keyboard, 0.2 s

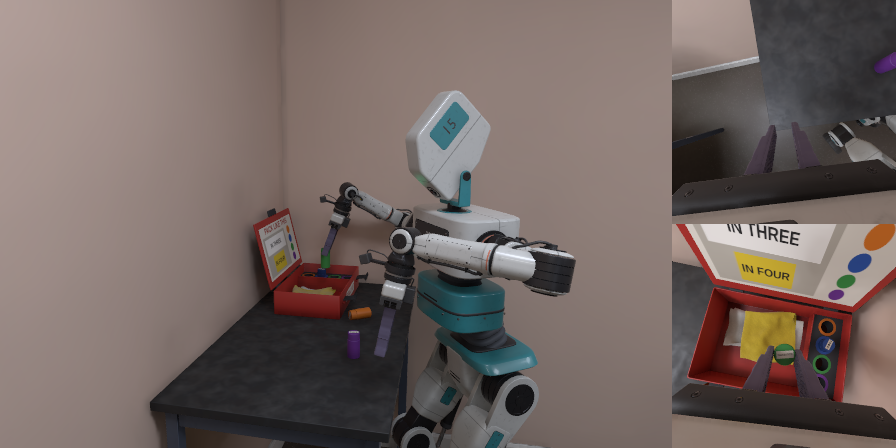R -37 476 1892, -34 94 5, 16 1 99, 37. L 108 497 1059, -20 98 -4, 22 8 97, 29. Base. Camera 669, 0 19 98, 100 0 0

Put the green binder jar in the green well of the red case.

R> d18 f7 w56 e2 x37
